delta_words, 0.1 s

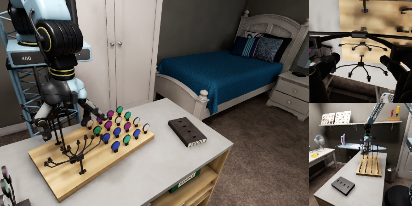R -250 384 457, -8 100 -3, 67 8 74, 95, tips 0 -61 176, 30 123 159, 0 57 178, -30 121 161. Base. Camera 573, 5 51 86, 100 -9 0

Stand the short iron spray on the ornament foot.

R right 1 down 30 near 1 close 19t500511500i500502498m500490500r500504496 B500500500
